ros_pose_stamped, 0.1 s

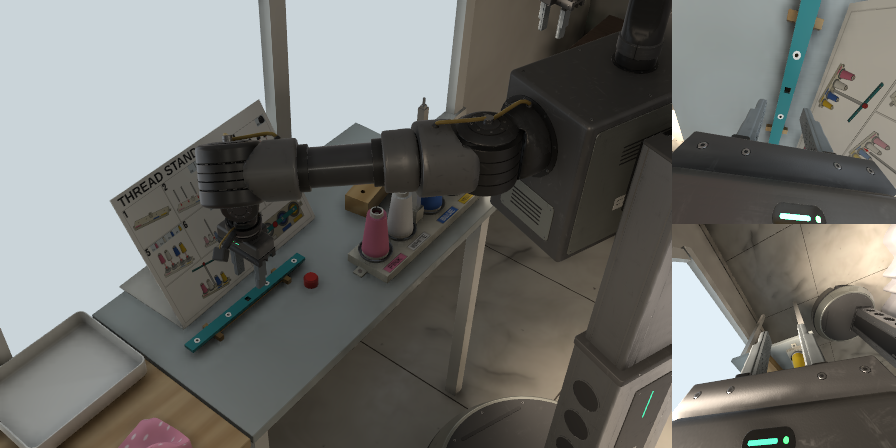R 549 -340 327, 0 0 -100, -99 -17 0, 38. L 425 507 86, 0 -1 -100, 94 34 0, 48. Camera -676 965 1309, 63 -38 -68, -51 -86 0
right_pose: {position: {x: 0.5491, y: -0.3396, z: 0.3272}, orientation: {x: -0.765, y: 0.644, z: -0.001, w: 0.001}}
right_gripper: {position: 0.0382}
left_pose: {position: {x: 0.4246, y: 0.5074, z: 0.0858}, orientation: {x: 0.576, y: 0.817, z: -0.006, w: 0.004}}
left_gripper: {position: 0.0478}

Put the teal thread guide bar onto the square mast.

right_pose: {position: {x: 0.5495, y: -0.3404, z: 0.3266}, orientation: {x: -0.765, y: 0.644, z: -0.001, w: 0.001}}
left_pose: {position: {x: 0.4251, y: 0.5183, z: 0.0708}, orientation: {x: 0.575, y: 0.818, z: -0.001, w: 0.003}}
